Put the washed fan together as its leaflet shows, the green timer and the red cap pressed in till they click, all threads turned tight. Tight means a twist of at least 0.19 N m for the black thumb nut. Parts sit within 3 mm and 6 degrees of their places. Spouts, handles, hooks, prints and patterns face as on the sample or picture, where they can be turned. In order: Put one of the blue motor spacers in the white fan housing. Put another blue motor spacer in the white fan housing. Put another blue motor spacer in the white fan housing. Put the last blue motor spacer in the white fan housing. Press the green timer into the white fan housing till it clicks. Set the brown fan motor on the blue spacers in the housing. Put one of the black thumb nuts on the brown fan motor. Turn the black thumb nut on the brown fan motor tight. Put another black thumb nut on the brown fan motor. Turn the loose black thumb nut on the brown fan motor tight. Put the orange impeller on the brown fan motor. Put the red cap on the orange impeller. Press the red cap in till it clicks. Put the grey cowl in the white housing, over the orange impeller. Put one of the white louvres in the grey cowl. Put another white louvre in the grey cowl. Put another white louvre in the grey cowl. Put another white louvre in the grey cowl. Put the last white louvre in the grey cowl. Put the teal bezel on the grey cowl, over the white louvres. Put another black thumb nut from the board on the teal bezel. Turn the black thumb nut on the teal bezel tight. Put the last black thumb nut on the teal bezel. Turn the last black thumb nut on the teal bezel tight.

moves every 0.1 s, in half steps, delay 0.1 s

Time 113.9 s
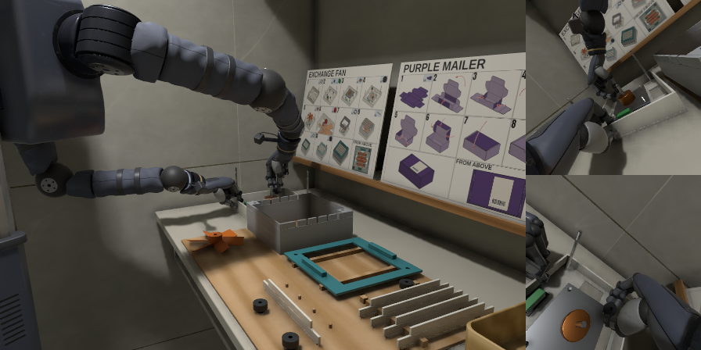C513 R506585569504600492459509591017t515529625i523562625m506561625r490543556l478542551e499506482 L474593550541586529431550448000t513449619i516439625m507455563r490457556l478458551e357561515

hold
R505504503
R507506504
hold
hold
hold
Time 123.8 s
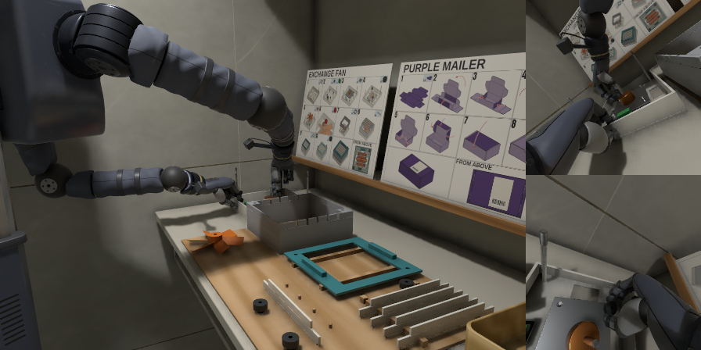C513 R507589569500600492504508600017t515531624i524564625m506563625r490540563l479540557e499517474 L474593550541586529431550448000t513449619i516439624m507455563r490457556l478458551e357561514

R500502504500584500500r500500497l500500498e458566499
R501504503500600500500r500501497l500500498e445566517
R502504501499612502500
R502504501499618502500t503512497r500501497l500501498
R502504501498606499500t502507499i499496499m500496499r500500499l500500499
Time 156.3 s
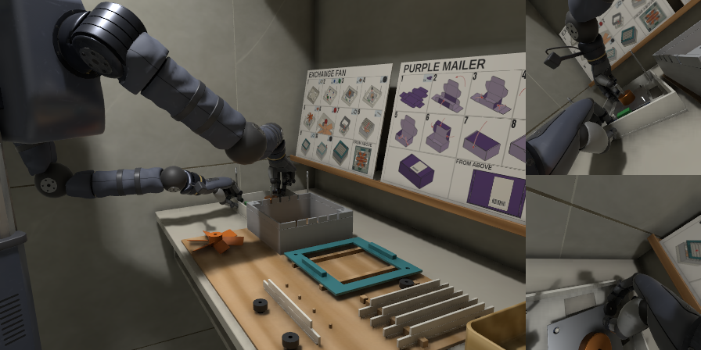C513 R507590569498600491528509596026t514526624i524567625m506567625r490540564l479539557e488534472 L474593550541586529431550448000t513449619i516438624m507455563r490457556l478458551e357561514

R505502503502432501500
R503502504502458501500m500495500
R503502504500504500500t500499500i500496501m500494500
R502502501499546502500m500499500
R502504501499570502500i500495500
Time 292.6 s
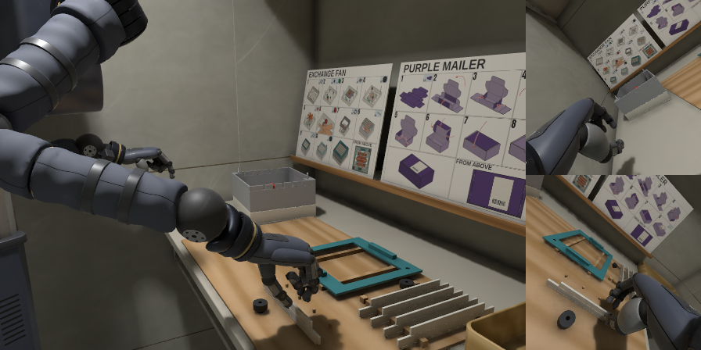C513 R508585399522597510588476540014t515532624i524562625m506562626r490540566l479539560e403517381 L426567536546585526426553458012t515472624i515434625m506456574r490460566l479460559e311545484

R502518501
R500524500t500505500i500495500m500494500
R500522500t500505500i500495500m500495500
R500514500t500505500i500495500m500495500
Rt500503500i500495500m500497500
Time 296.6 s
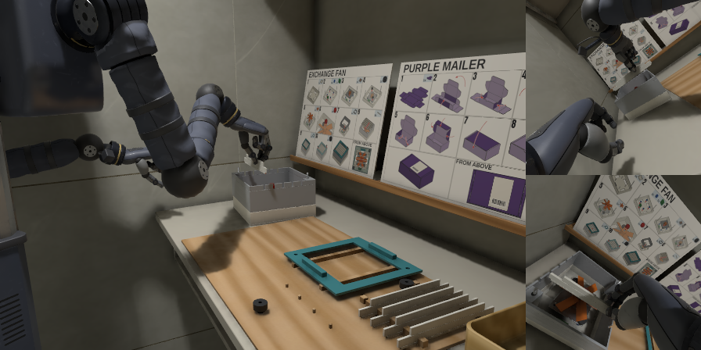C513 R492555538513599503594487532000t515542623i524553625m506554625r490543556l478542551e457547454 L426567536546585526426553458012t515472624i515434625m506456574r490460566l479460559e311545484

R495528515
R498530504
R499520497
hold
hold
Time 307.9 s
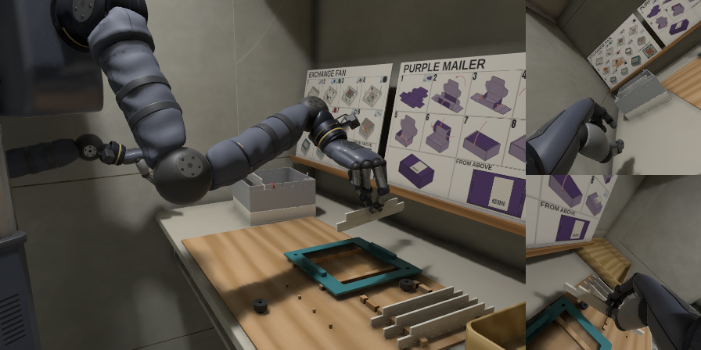C513 R546559437515597482562477425000t515542623i524553625m507554625r490543556l478542551e464538412 L426567536546585526426553458012t515472624i515434625m506456574r490460566l479460559e311545484

R449496615503464504500e495512524
R448496617503466504500e498512530
R449496615504466502500e501510534
R449496615504464502500e504510538
R449494615503464504500e505510543
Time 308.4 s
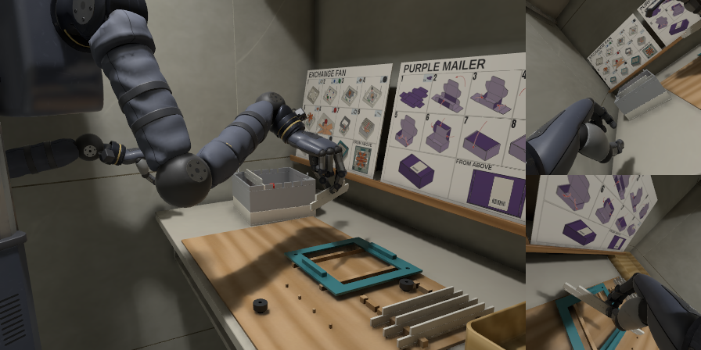C513 R532558469517598490584480449000t515542623i524553625m507554625r490543556l478542551e463541419 L426567536546585526426553458012t515472624i515434625m506456574r490460566l479460559e311545484

R449494615503464504500e506510550
R449496615503464504500e506510555
R447496614503464504500e504508558
R448494613501466503500e504504563
R450494614501466503500e503502566
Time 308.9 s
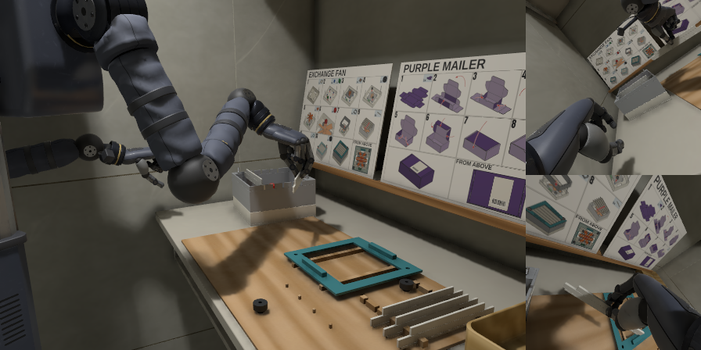C513 R517556501517599497597483480000t515542623i524553625m507554625r490543556l478542551e465544433 L426567536546585526426553458012t515472624i515434625m506456574r490460566l479460559e311545484

R449494615502464505500e502502568
R449494615502464505500t508544469i492472484m497475483e499500569
R450494614501464503500e497496568
R451494612501464503500e497492568
R453496602501468503500e495490563
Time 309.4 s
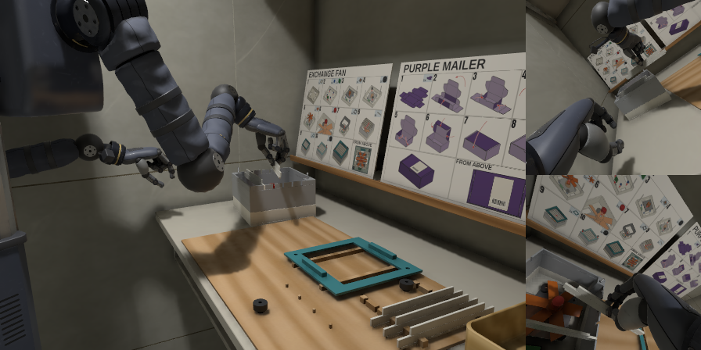C513 R503555533514599501598486514000t515541623i524553626m506553625r490543556l478542551e465544453 L426567536546585526426553458012t515472624i515434625m506456574r490460566l479460559e311545484

R461498586501474503500e494490553
R473510558501482503500e493494532
R485522530502490501500
R495528511502496501500
R499530502
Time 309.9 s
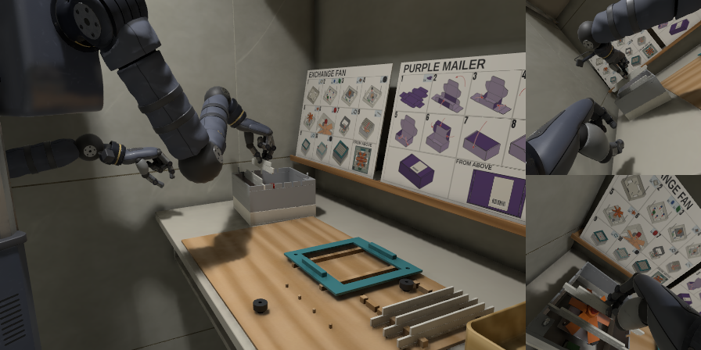C513 R495558550512599504594487531000t515541623i524553626m506553625r490543556l478542551e463542465 L426567536546585526426553458012t515472624i515434625m506456574r490460566l479460559e311545484

R500518500
R500506500
hold
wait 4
R501500498
hold
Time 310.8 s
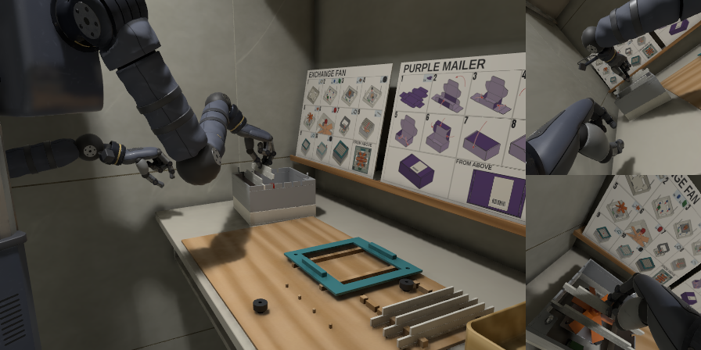C513 R495561550512599504594488531000t515541623i524553626m506553625r490543556l478542551e462542464 L426567536546585526426553458012t515472624i515434625m506456574r490460566l479460559e311545484

hold
hold
R498504499504500491500
R496508500506502483500
R496510498504502487500
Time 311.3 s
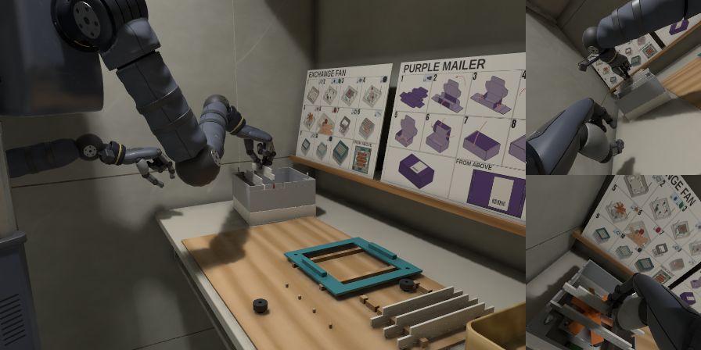C513 R495562550516599506594483531000t515541623i524553626m506553625r490543556l478542551e462543462 L426567536546585526426553458012t515472624i515434625m506456574r490460566l479460559e311545484

R498510499
R500508500
hold
R500500500
hold
hold
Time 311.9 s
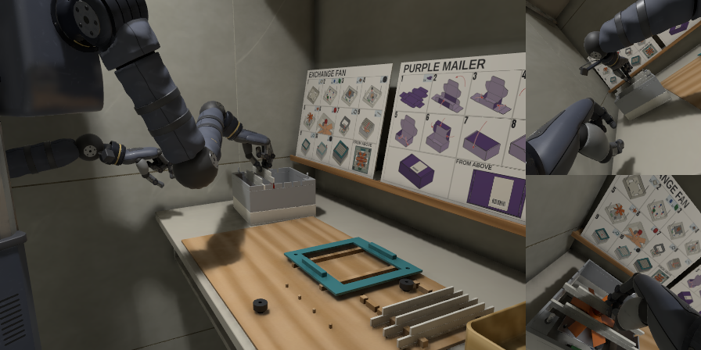C513 R495564550520598507593479530000t515541623i524553626m506553625r490543556l478542551e461544461 L426567536546585526426553458012t515472624i515434625m506456574r490460566l479460559e311545484

R500500500502500501500
R500502500
R500504500
R500506500
R500506500
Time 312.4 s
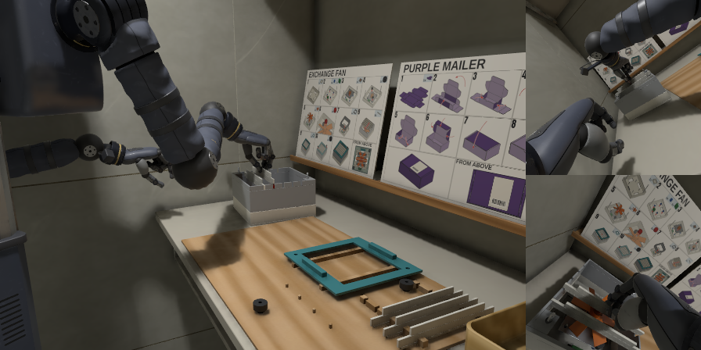C513 R495564550520598508593479530000t515541623i524553626m506553625r490543556l478542551e461544460 L426567536546585526426553458012t515472624i515434625m506456574r490460566l479460559e311545484

R500506500
R500504500
hold
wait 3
R500504500
R500508500
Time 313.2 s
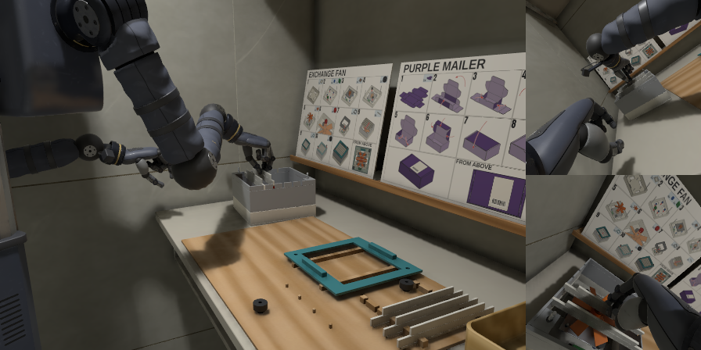C513 R495565550520598508593479530000t515541623i524553626m506553625r490543556l478542551e461544460 L426567536546585526426553458012t515472624i515434625m506456574r490460566l479460559e311545484

R500508500
R500508500t505535480i494478488m498481488
R500508500t501513495i498492497m499493496
R500506500t500499500i500501500m500501500
Rt500498500i500502500m500502500
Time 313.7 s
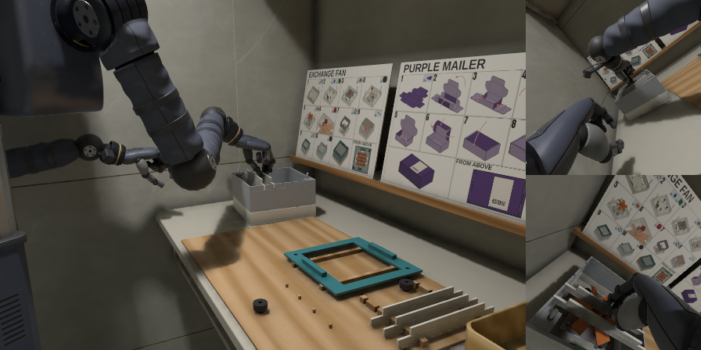C513 R495568550520598508593479530000t515540623i524553626m506554625r490543556l478542551e460544460 L426567536546585526426553458012t515472624i515434625m506456574r490460566l479460559e311545484

Rt500498500i500504500m500503500
Rt500497500i500504500m500504500
Rt500494500i500507500m500506500r500498504l501498502
Rr500499504l500499503
Ri500503500r500498507l501498506
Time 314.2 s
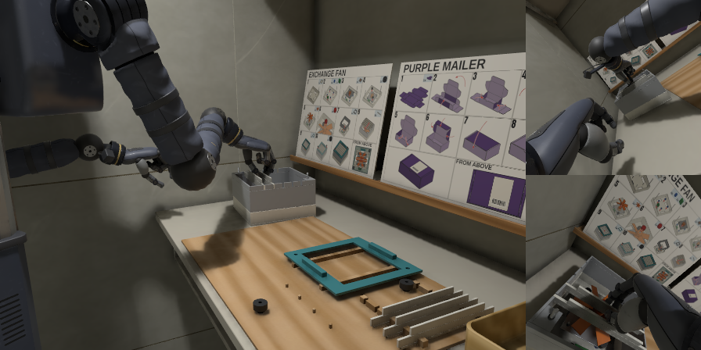C513 R495568550520598508593479530007t515536624i524558626m506559625r490542556l478542551e460544460 L426567536546585526426553458012t515472624i515434625m506456574r490460566l479460559e311545484

Rt500497501l500499503
Rt500497501r500500504
R498498499t500496502r500500502l500499503
R498484499r500500502l501499503
R500468500t500499501i500498500m500498500r500499502l501500503
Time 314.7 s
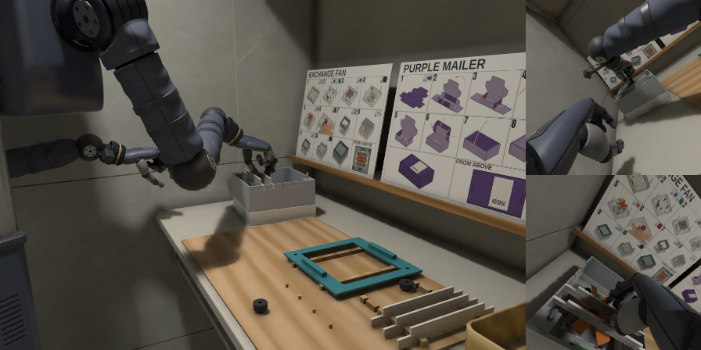C513 R495568550520598508593479530013t515534624i524562626m506562625r490541564l478539556e460544460 L426567536546585526426553458012t515472624i515434625m506456574r490460566l479460559e311545484

R503456495500502500500t500506498i499496499
R508452484500506500500t501513496i499493498m500495498r500500498l500501498e516494504
R518472460500512500500t500502500i500499500m500499500r500500501l500500501
R531496435498518499500i500502501r500500501
R540510411498526499500l500500501
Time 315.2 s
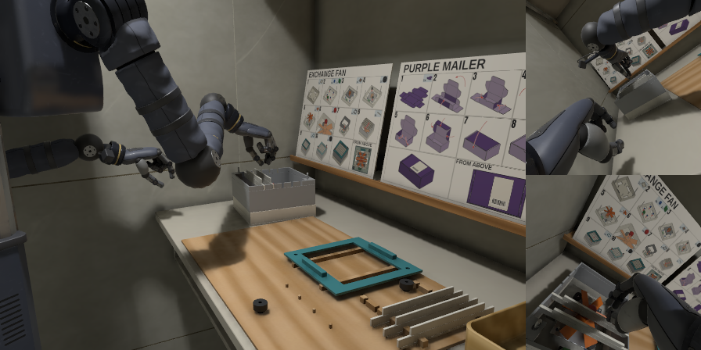C513 R497558546520598507594479525002t516540623i523556624m506558624r490540564l479540558e463544459 L425567536546585526426553458012t515472624i515434625m506456574r490460566l479460559e311545484

R547514394501530498500
R549516388501532498500t500499500e504504426
R551514389498534499500e505498428
R551514389498534499500e500496433
R551516389498532499500e497496434
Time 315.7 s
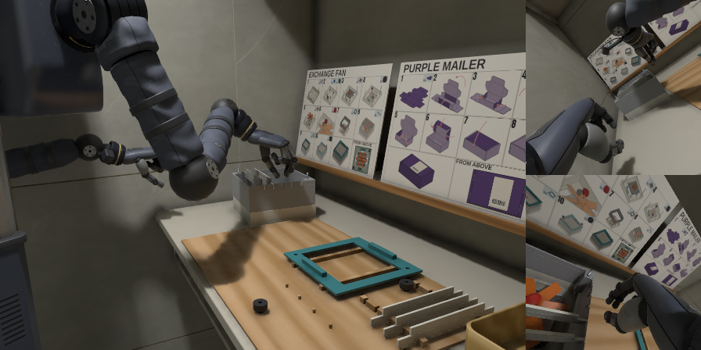C513 R510561517522598501598478498010t515534625i523560626m506559625r490540566l479540559e463545441 L426567536546585526426553458012t515472624i515434625m506456574r490460566l479460559e311545484

R549516388498532499500e497494436
R549514388498534499500e497492440
R551514389498534499500e494490445
R551514389498532499500e492488449
R550514391498532499500e492488453
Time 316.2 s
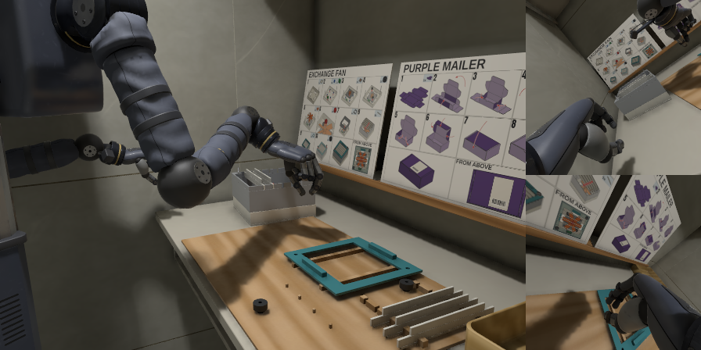C513 R524566486522597494592478468010t515534625i523560626m506559625r490540566l479540559e462543423 L426567536546585526426553458012t515472624i515434625m506456574r490460566l479460559e311545484

R551514389498532499500e494488459
R551514389498532499500e496488462
R549514388498534499500e497488470
R551514389498534499500e501488476
R551514389498532499500e504488479
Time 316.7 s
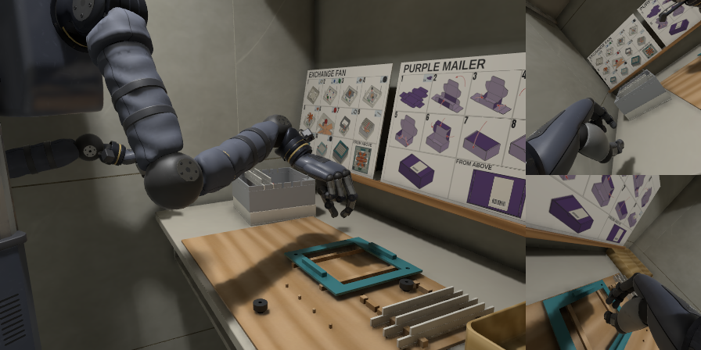C513 R538570455519597487578477442010t515534625i523560626m506559625r490540566l479540559e460540412 L426567536546585526426553458012t515472624i515434625m506456574r490460566l479460559e311545484

R549514388498532499500e508490484
R551514389498532499500e514488489
R551514389498532499500e521486493
R549512393498532499500e527486496
R544512403498528499500e529486501
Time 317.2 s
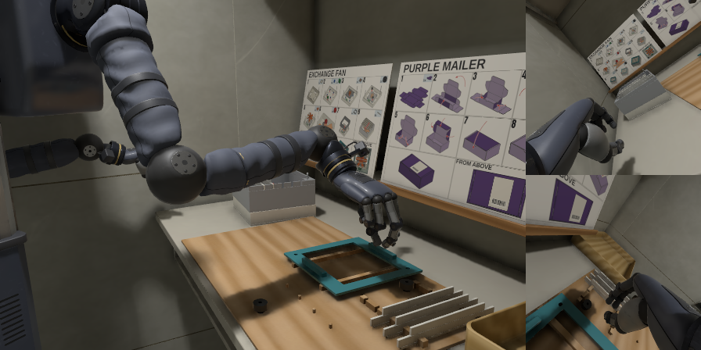C513 R552574423514597481556477421010t515534625i523560626m506559625r490540566l479540559e463536408 L426567536546585526426553458012t515472624i515434625m506456574r490460566l479460559e311545484

R538514420498524499500e529486505
R523526449498516499500
R512540477
R504540493500502500500
R500532500
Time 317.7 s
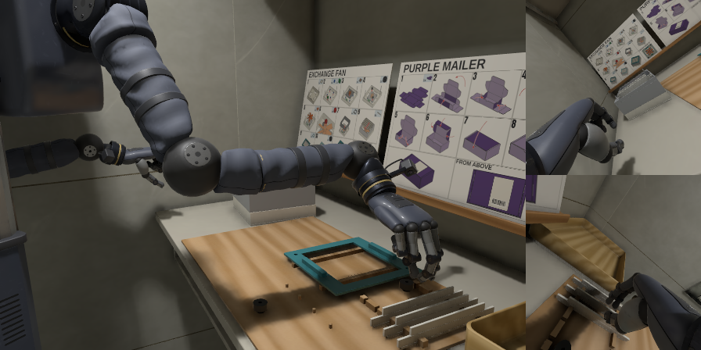C513 R560581405510597478541476412010t515534625i523560626m506559625r490540566l479540559e469534409 L426567536546585526426553458012t515472624i515434625m506456574r490460566l479460559e311545484

R499518502
R499506502
hold
hold
hold
R499510502
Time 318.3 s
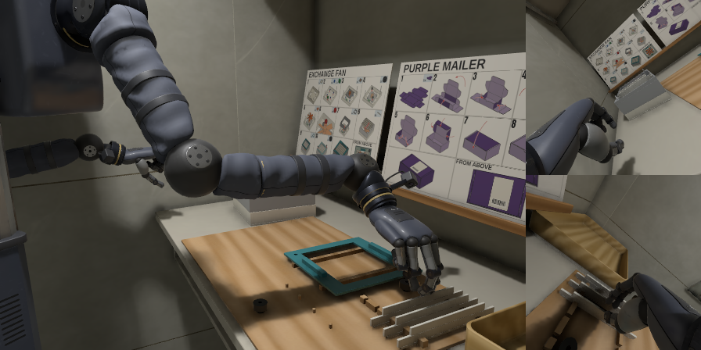C513 R560585405510597478540476412010t515534625i523560626m506559625r490540566l479540559e469534411 L426567536546585526426553458012t515472624i515434625m506456574r490460566l479460559e311545484

R499520502
R499524502
R499522502499498497500
R500512500
R500502500500500500500
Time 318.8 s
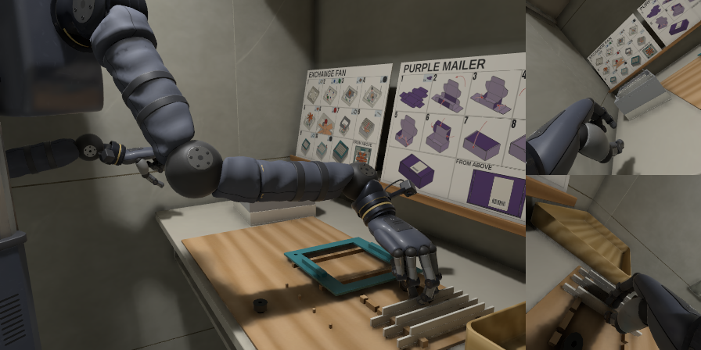C513 R560590405510597478540476412010t515534625i523560626m506559625r490540566l479540559e469535412 L426567536546585526426553458012t515472624i515434625m506456574r490460566l479460559e311545484

hold
R500500500t500505500i500495500m500496501
Ri500494500
Rt500506500i500493500m500495500
Rt500505499i500494499m500494499
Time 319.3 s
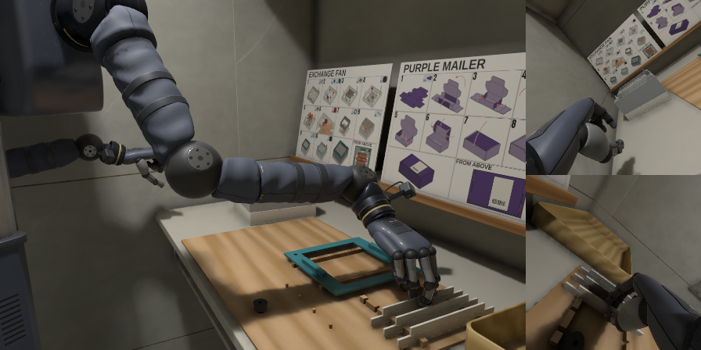C513 R560590405510597478540476412004t515537625i523556626m506557626r490540566l479540559e469535413 L426567536546585526426553458012t515472624i515434625m506456574r490460566l479460559e311545484

Rt501511496i499494497m500494497r500500499
Rt504531485i496485493m499486492r500500497l500500498
Rt508546469i494477487m498479486
Rt509549464i494474485m497477484r500500497l501500497
Ri494473485m496476484r500500497
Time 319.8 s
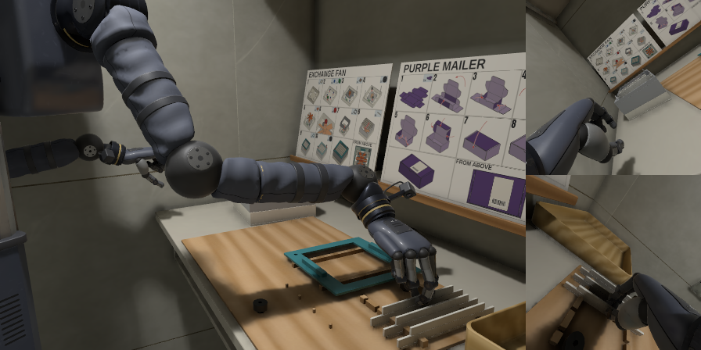C513 R560590405510597478540476412000t515541624i522553625m508553625r490540564l478540558e469535413 L426567536546585526426553458012t515472624i515434625m506456574r490460566l479460559e311545484

Rt509547465m497475483r500500497l501501498
Rr500500497l500500498
Rr500500497l500500498
hold
Rt508547466r500501497l500501498
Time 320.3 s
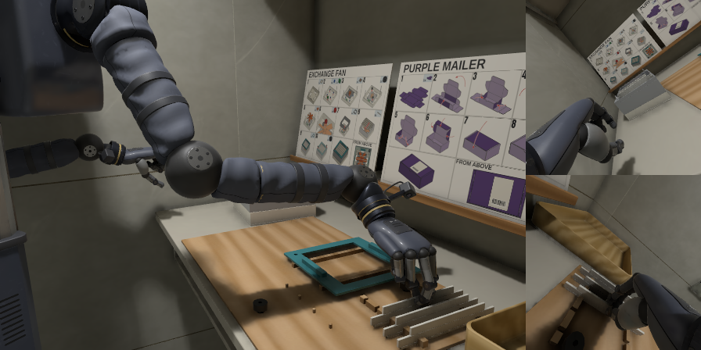C513 R560590405510597478540476412000t515542623i524553626m507554625r490540559l479540554e469535413 L426567536546585526426553458012t515472624i515434625m506456574r490460566l479460559e311545484

hold
R500496500
R500484500i493472484r499501499l500501498
R500466500
R500438500
R499414502i493472484r500502499e505484473
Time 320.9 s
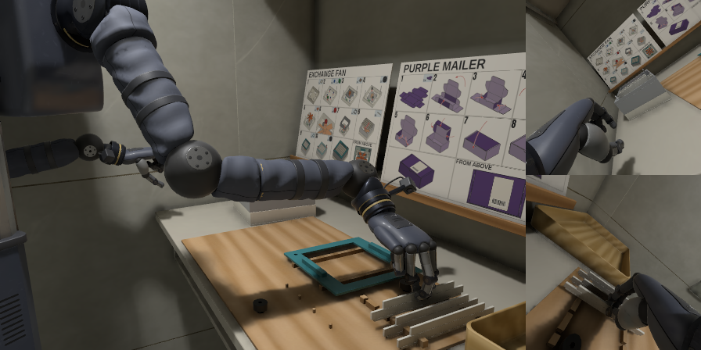C513 R560587405510597478540476412000t515542623i523553626m507554625r490541557l478542551e469535412 L426567536546585526426553458012t515472624i515434625m506456574r490460566l479460559e311545484

R495400511500498500500e505482471
R488400523500494500500e505484478
R478424552502484501500
R468454582502476501500
R456480605501470503500
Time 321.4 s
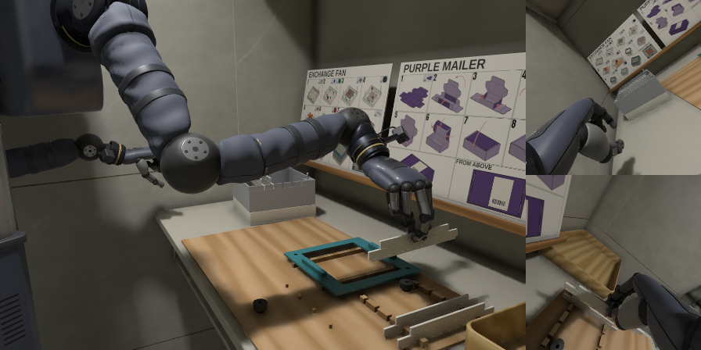C513 R558562411512597479546476414000t515542623i524553626m507554625r490543556l478542551e469532405 L426567536546585526426553458012t515472624i515434625m506456574r490460566l479460559e311545484

R452490617501468503500e488514510
R451494621504466502500e494512513
R451496621503464504500e496512521
R452498622503464504500e500512527
R452496622504466502500e506512532
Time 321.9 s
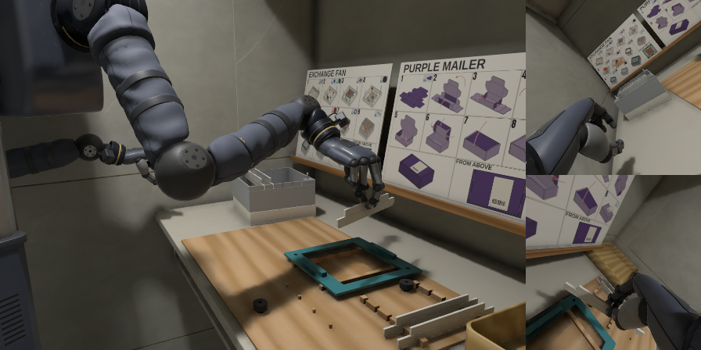C513 R545559443516598485570478432000t515542623i524553626m507554625r490543556l478542551e466535409 L426567536546585526426553458012t515472624i515434625m506456574r490460566l479460559e311545484

R452496622503466504500
R451496621503464504500
R451496619503464504500
R453494620503466504500e513510554
R452494622503466504500e515508559
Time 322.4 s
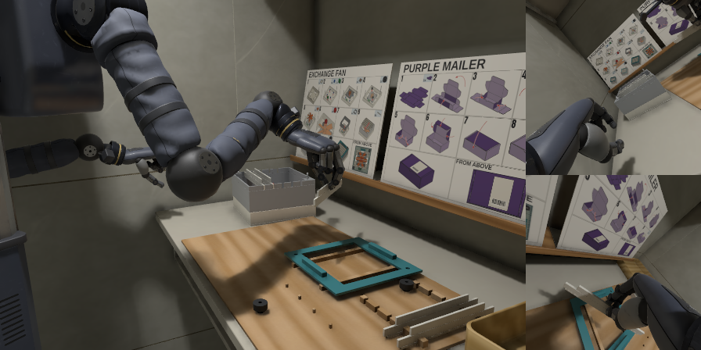C513 R532558476517598492589481459000t515542623i524553626m507554625r490543556l478542551e468539420 L426567536546585526426553458012t515472624i515434625m506456574r490460566l479460559e311545484

R452496622503464504500
R453496620503464504500
R451494619501466503500
R451494619501466503500
R453494620501464503500e503498573
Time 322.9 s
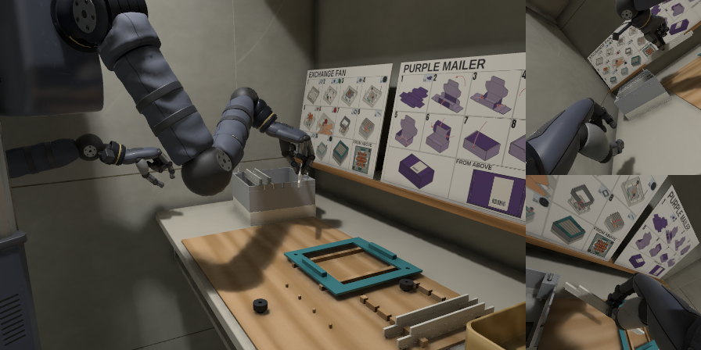C513 R518556510516599498598484490000t515542623i524553626m507554625r490543556l478542551e470541439 L426567536546585526426553458012t515472624i515434625m506456574r490460566l479460559e311545484

R453496620500464504500e503494575
R452496617502466505500e498492575
R454494609503468504500e496490570
R461496595502472501500
R474508565502482501500
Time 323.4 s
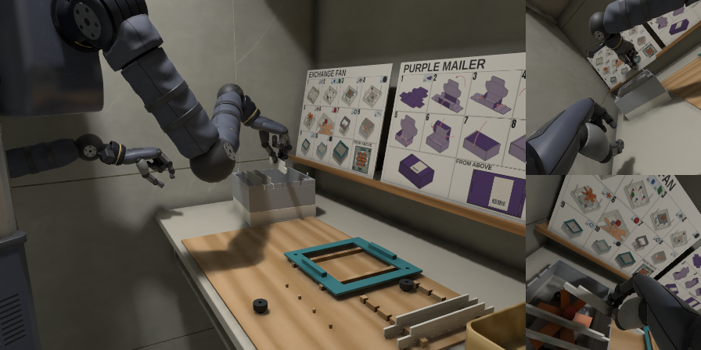C513 R505555542513599503597487522000t515542623i524553626m507554625r490543556l478542551e470540460 L426567536546585526426553458012t515472624i515434625m506456574r490460566l479460559e311545484

R487520536501490503500
R496530513
R499530502
R501520498
hold
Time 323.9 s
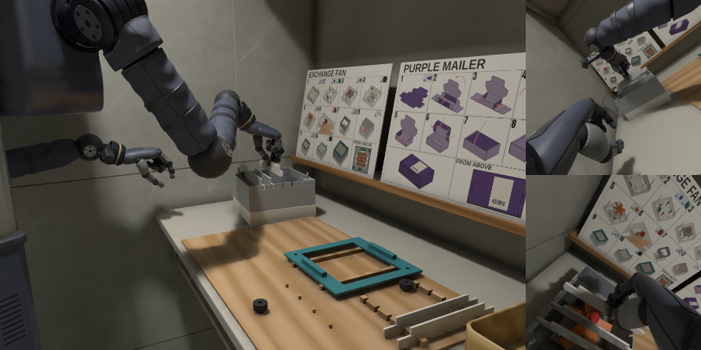C513 R501560552511599504594488531000t515542623i524553626m507554625r490543556l478542551e468539465 L426567536546585526426553458012t515472624i515434625m506456574r490460566l479460559e311545484

hold
hold
hold
R498504499504500493500
R496510498505502485500
R497512496504502488500
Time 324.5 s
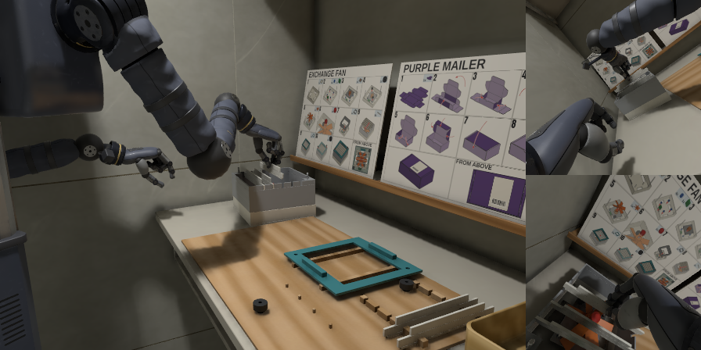C513 R501561552514599505594485531000t515542623i524553626m507554625r490543556l478542551e468540464 L426567536546585526426553458012t515472624i515434625m506456574r490460566l479460559e311545484

R500510500
R500508500t509546467i492472483
R500504500
hold
hold
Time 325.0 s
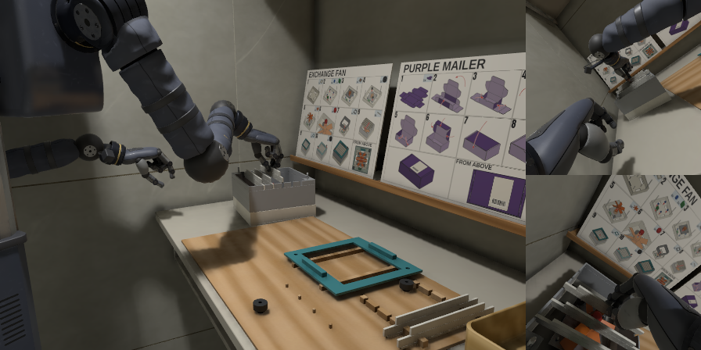C513 R501564552519598507593480530000t515541623i524553625m507554625r490543556l478542551e467541462 L426567536546585526426553458012t515472624i515434625m506456574r490460566l479460559e311545484

hold
hold
R502502501499502502500
R502504501
R499504502
R498506499
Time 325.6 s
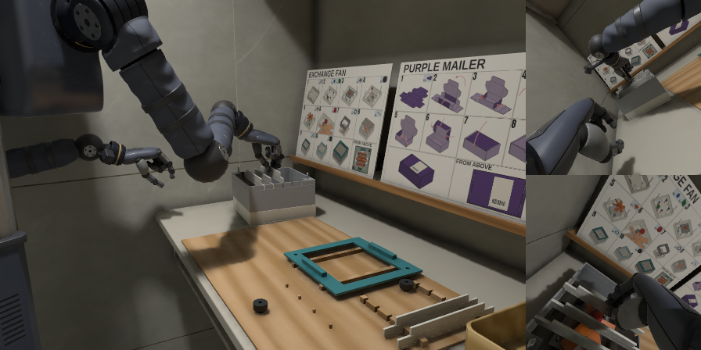C513 R502564552518598506594481529000t515541623i524553625m507554625r490543556l478542551e466541463 L426567536546585526426553458012t515472624i515434625m506456574r490460566l479460559e311545484

R498508499
hold
hold
hold
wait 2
R500504500
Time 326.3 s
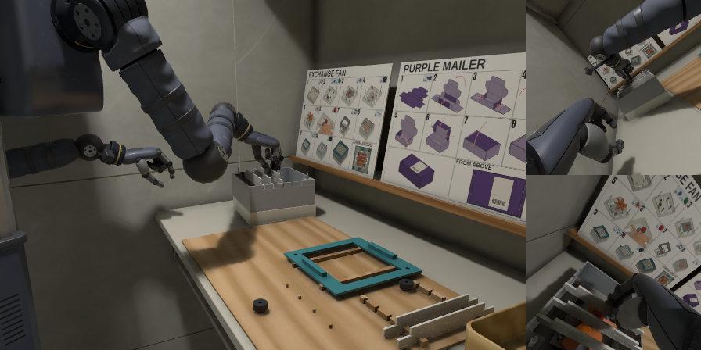C513 R501566552518598506594481529000t515541623i524553625m507554625r490543556l478542551e466541463 L426567536546585526426553458012t515472624i515434625m506456574r490460566l479460559e311545484

R500508500498502499500
R500508500
R500506500t506537478i494478488m498481488
R500506500t502514495i498492497m499493497
R500506500t500499500i500501500m500501500
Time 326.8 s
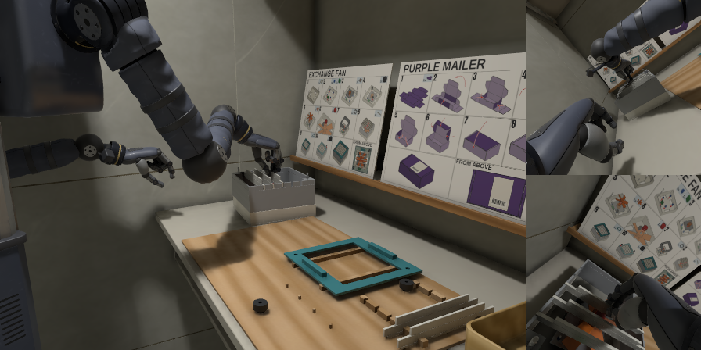C513 R501568552518598505594481529000t515541623i524553625m506554625r490543556l478542551e466541463 L426567536546585526426553458012t515472624i515434625m506456574r490460566l479460559e311545484

Rt500498500i500502500m500502500
Rt500498500i500503500m500503500
Rt500497500i500504500m500504500
Rt500494500i500507500m500506500r500498504l500499504
Rr500499503l500499503
